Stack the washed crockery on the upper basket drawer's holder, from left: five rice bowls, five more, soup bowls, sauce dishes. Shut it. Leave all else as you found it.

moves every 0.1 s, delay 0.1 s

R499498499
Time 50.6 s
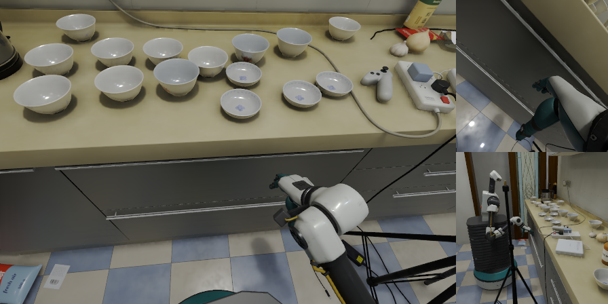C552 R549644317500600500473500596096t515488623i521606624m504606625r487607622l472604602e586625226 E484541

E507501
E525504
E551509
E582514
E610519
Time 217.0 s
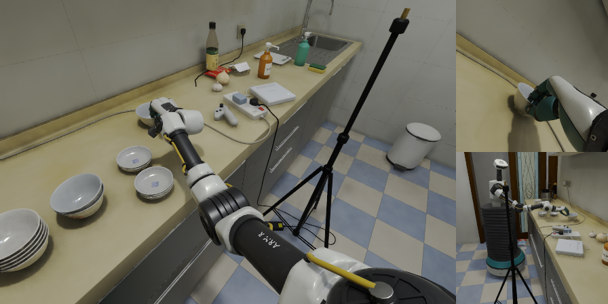C541 R443618427458578547449437558000t515540624i521555625m504553624r487556622l472552609e508603317 E462537

hold
Rr501494497
R499497499r501494497
R500493499t503535480i497476488
R500487498
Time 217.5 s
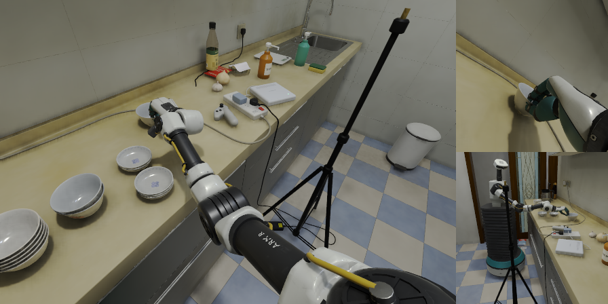C541 R443618427458578547449437558000t517542624i522555626m505552624r488555621l472551609e508603317 E462537

R500479498501500500500
R499473496501499501500
R494470487499496502500
R489471476498492503500
R484476463497487504500
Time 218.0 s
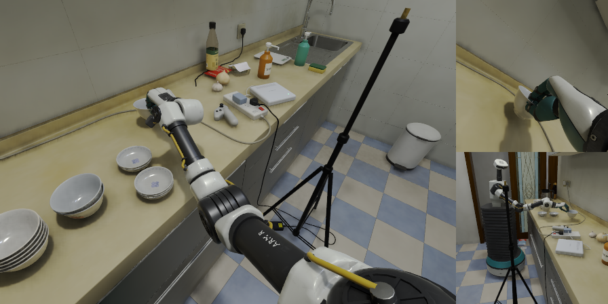C541 R441607423455578545448437557000t517542623i521556626m505552624r488554621l472551609e507603318 E462537

R482481455497484504500
R482484450498483504500
R484486449499482504500
R487488447500481503500
R489488447500481503500
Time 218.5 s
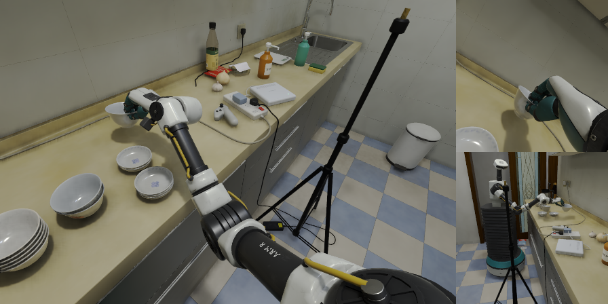C541 R432599399440575527437435543000t517542623i521556626m505552624r488554621l472551609e510610313 E462537

R491489447501482503500t502534481i498474487m500492496r500496498
R493489446502481503500
R496490445503481502500
R499491445503481502500
R501493445504481502500
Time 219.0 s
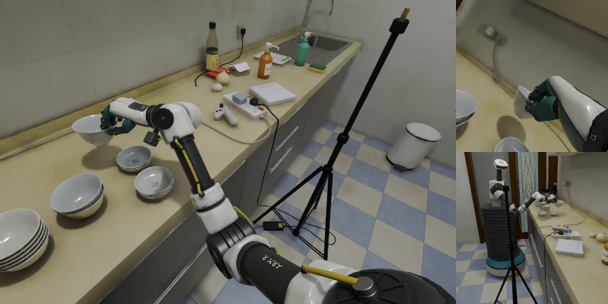C541 R429593369431572507429431516000t517542623i522555626m504552624r488554621l472551609e514618306 E462537

R503494445505482502500
R505496445505482502500
R506498448505483502500
R505502457505485502500
R503506467505488502500
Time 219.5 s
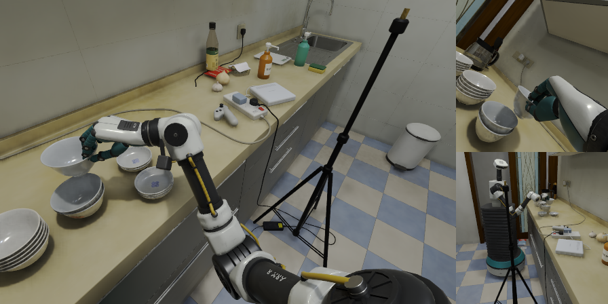C541 R431592344429570494430429491000t517542623i522555626m504552624r488554621l472551609e517623301 E462537

R501505480503493501500
R500502490501497501500t501533481
hold
R500499498500499500500
hold
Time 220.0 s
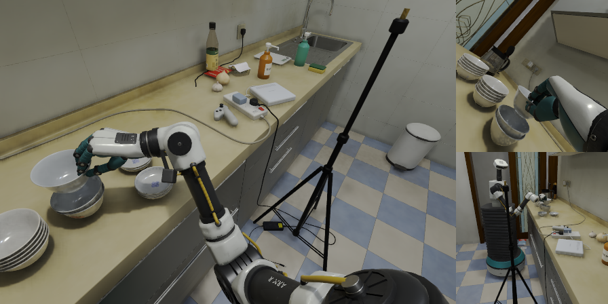C541 R431595337429570491432428482000t517542623i522555626m504552624r488554621l472551609e518626297 E462537

hold
R500510497
R500522496
R500527496499500500500
R500522497
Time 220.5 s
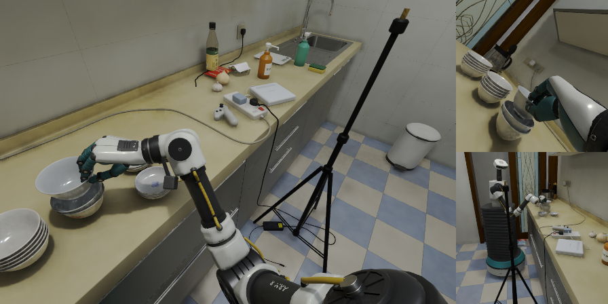C541 R431602336429570490432429482000t517542623i522555626m504552624r488554621l472551609e520628294 E462537

R501516497
R501511497500500499500
R500505498
R499501499500500500500t500533482i497473486m500493497
R500498499
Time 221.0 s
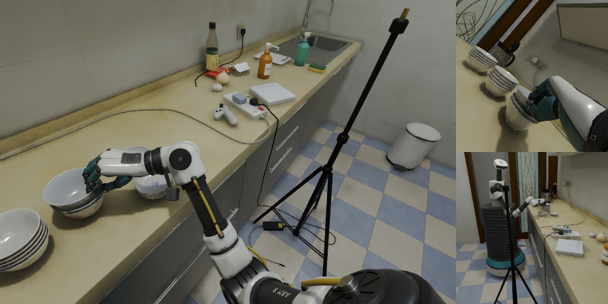C541 R432608336430571489431429482000t517542623i522555626m504552624r488554621l472551609e521630291 E462537

hold
R500498498t500526487i498480490m501494497r501496498
Rt500509497i499493498m501498499r500499499
Rt500499500i500501500m500501500r500501500l500501500
R500498499t500497500i501503500m500503500r500503500l500504500
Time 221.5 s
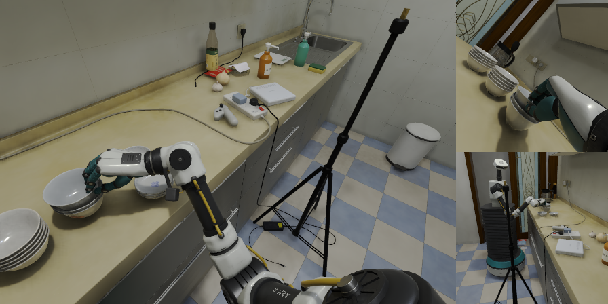C541 R432608336430570489432429483000t516541624i521556626m504553625r488555621l472551609e521630291 E462537

Rt500496500i500504500m499505500r500505500l499506500
Rt499490500i500511499m500512500r500510500l500514500
Rt498489500i499509499m500510501
Rt498490499i500505499
Rt499496500i500499500l500504500
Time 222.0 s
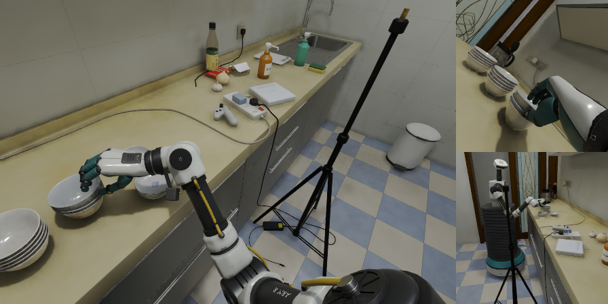C541 R432608336430570489432429483023t515528624i521567625m504565625r488566621l472565609e521630292 E462537

Rt499500500
Rt500502501i500499500l500502500
hold
hold
R503495499
R507491499
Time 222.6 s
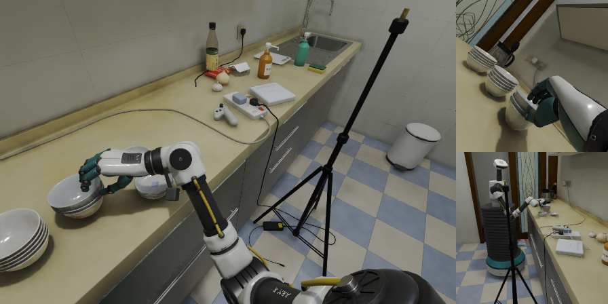C541 R432608336430570489432429483022t515528625i521565625m504565625r488566621l472568609e521630292 E462537

R510485500
R512480500
R511470500
R507463499
R499466494500498500500
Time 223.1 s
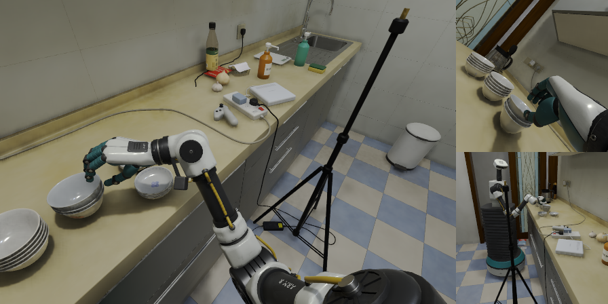C541 R437598337430570490432429483022t515528625i521565625m504565625r488566621l472568609e526628297 E462537

R491476488500496500500
R486482482500495500500
R485484480500495500500
R490489486
hold
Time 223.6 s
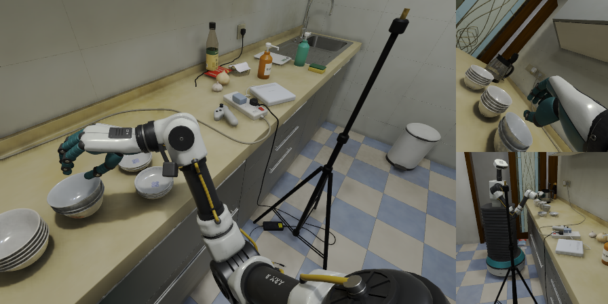C541 R432587330431570484433429478022t515528625i521565625m504565625r488566621l472568609e514624298 E462537

hold
hold
R500498499500499500500
R500494498e502495501
R500485498500500501500e502487500
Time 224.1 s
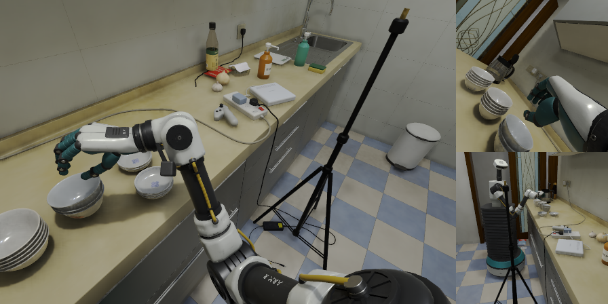C541 R432587330431570484433429478022t515528625i521565625m504565625r488566621l472568609e514624298 E462537

R500476497e502479499
R500472498e501474500
R500473498e500473500
R499477499e501475499
R499478499e502476499
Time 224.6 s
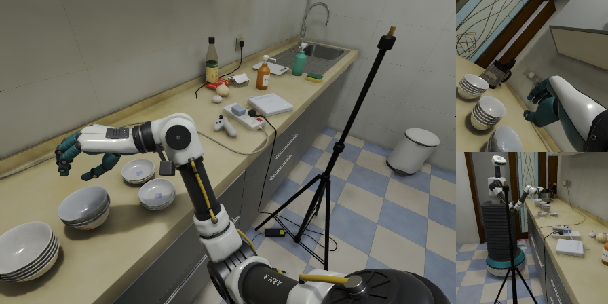C539 R429585333430570484434428478022t515528625i521565625m504565625r488566621l472568609e511625301 E462537

R500479499e502477499
R500479499e502477499
R500480499e502477498
R499484498e503479497
R499491498e504485496
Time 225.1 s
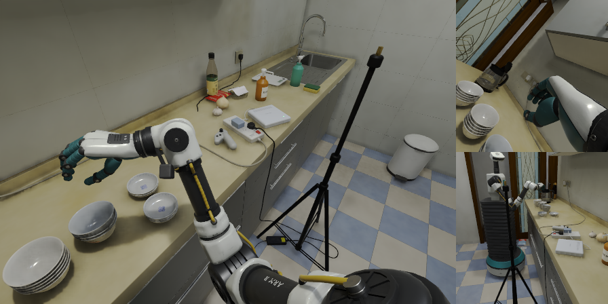C538 R427587336430570484434428478022t515528625i521565625m504565625r488566621l472568609e510624303 E462537

hold
hold
hold
hold
hold
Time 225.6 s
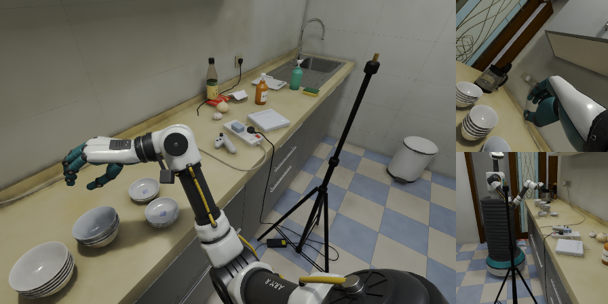C538 R426589336430570484434428478022t515528625i521565625m504565625r488566621l472568609e510624302 E462537

B500500503
B502500510
B504499521
B506499532
B507499542
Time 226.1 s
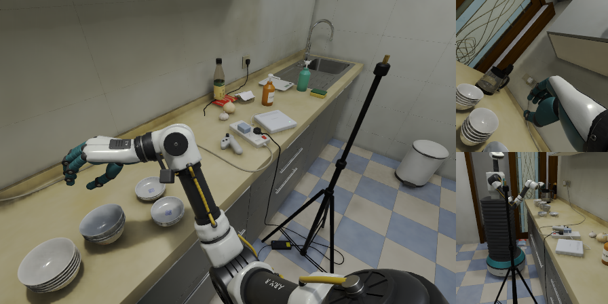C538 R426589336430570484434428478022t515528625i521565625m504565625r488566621l472568609e510624303 E462537

B509499550
B511498559
B512498566
B513498572
B513498577
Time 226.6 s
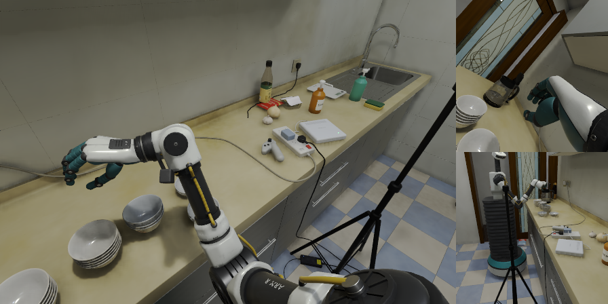C538 R426589336430570484434428478022t515528625i521565625m504565625r488566621l472568609e512624302 E462537

B514498581
B515499582
B515499583
B515498582
B514498580
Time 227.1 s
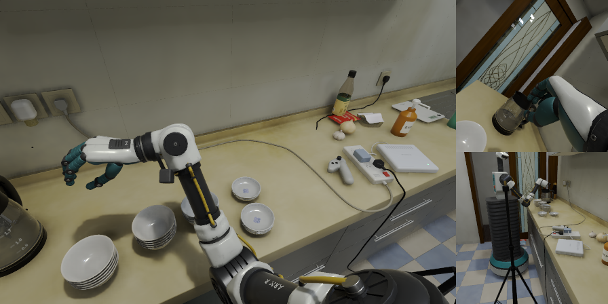C538 R426589336430570484434428478022t515528625i521565625m504565625r488566621l472568609e512624301 E462537

B513498575
B513498571
B512498564
B510499556
B508499547
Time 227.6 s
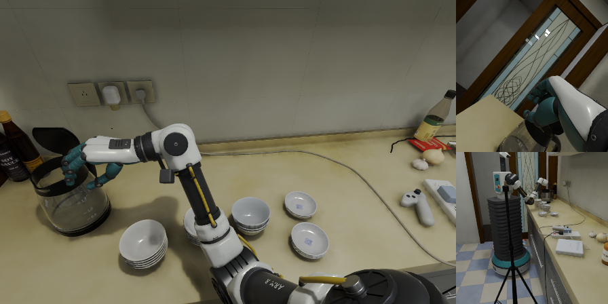C538 R426589336430570484434428478022t515528625i521565625m504565625r488566621l472568609e512624302 E462537

B507499538
B505499528
B503499517
hold
hold
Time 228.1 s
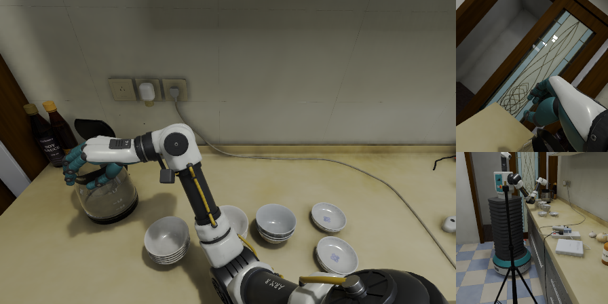C538 R427589336430570484434428478022t515528625i521565625m504565625r488566621l472568609e510624302 E462537

hold
hold
hold
B499501499
B494505495
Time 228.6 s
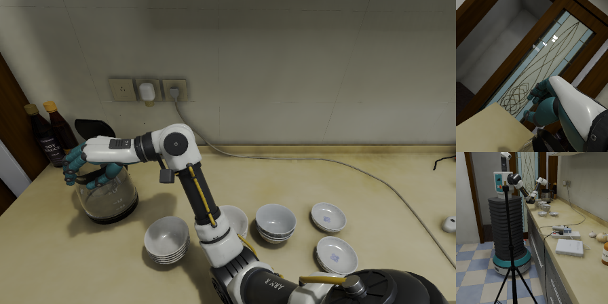C538 R426589336430570484434428478022t515528625i521565625m504565625r488566621l472568609e510624303 E462537

B488510489
B486512487
hold
hold
hold
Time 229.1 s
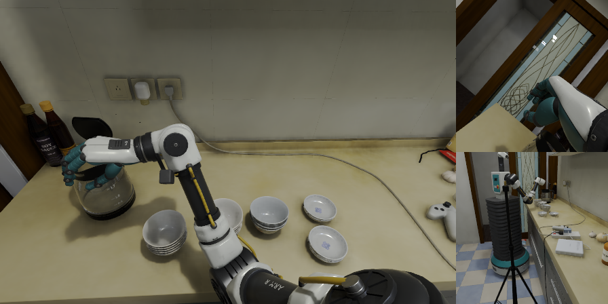C537 R426588337430570484434428477022t515528625i521565625m504565625r488566621l472568609e510624305 E462537

hold
hold
hold
hold
hold
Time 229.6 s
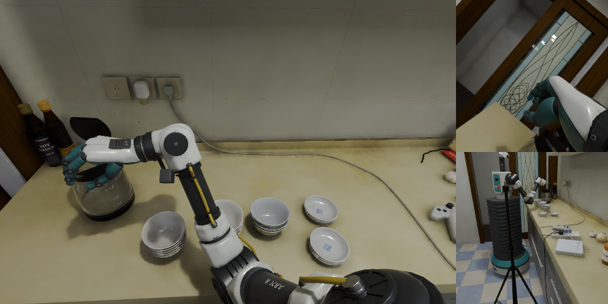C538 R426589336430570484434428478022t515528625i521565625m504565625r488566621l472568609e510624302 E462537

hold
hold
hold
R505496508505504498500
R510494519510509496500
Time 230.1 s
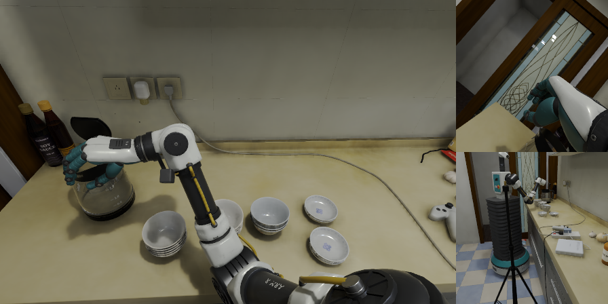C538 R426589336430570484434429478022t515528625i521565625m504565625r488566621l472568609e510624302 E462537

R514492526512512495500
R516491528513513494500
R518491528513513493500
R521491528513514493500
R523490527513514493500
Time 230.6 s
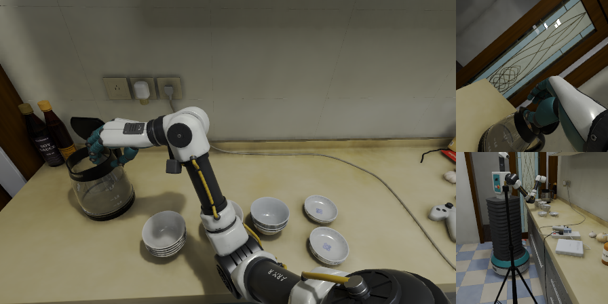C538 R435586352438577515422441479022t515528625i521565625m504565625r488566621l472568609e512621308 E462537

R523490526512514493500
R526490524512515493500
R528490523512516493500
R530490521511516493500
R531490521510516492500
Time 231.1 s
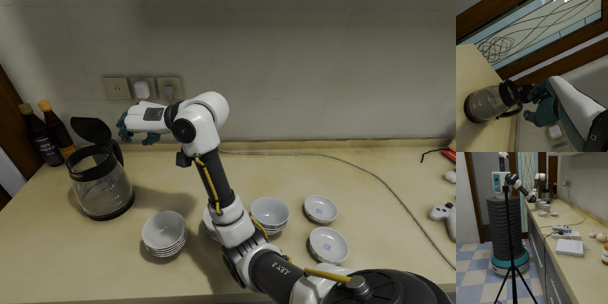C538 R451581369458577549411456492022t515528625i521565625m504565625r488566621l472568609e516619312 E462537

R533491518510516492500
R535492515509516492500
R537492513509516492500
R537493512508517492500
R538495509507517492500
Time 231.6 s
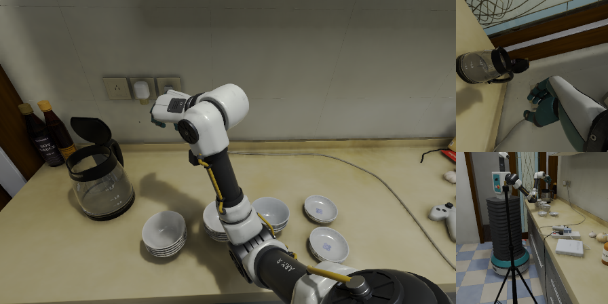C538 R471577378485571569406468513022t515528625i521565625m504565625r488566621l472568609e519619314 E462537

R539497505506517492500
R541499502506518492500
R542501500505518492500
R542503496504518492500
R542506493503518491500
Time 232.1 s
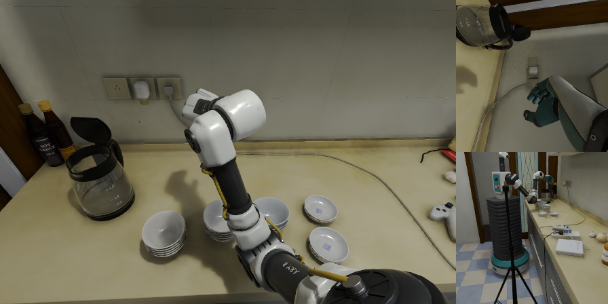C538 R491577381514565575410477537022t515528625i521565625m504565625r488566621l472568609e523621313 E462537

R541509489502518491500
R541512486501518490500
R541515483500518490500
R541518480498518490500
R540521477497518490500
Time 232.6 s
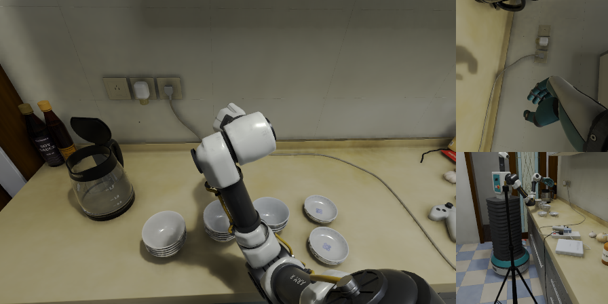C538 R517585373550557565425491566022t515528625i521565625m504565625r488566621l472568609e531628305 E462537

R537524473496517490500
R535526470495516489500
R534527469494516488500
R533528467494516488500
R532528466493515488500
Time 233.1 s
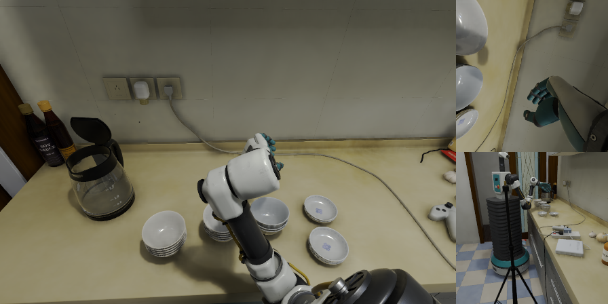C538 R535597360574550544445508583022t515528625i521565625m504565625r488566621l472568609e537634293 E462537

R530528464492513487500
R530527463491513487500
R528526463491512486500
R527524464491511485500
R525523464491509485500
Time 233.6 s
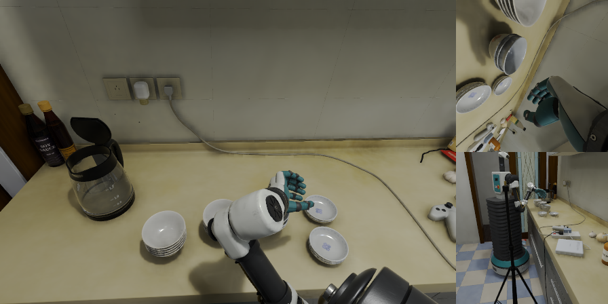C538 R552610341592535519469530590022t515528625i521565625m504565625r488566621l472568609e549639273 E462537

R525522463491509484500
R524519464492508483500
R523518466492507483500
R523516467492505483500
R521514470492503483500
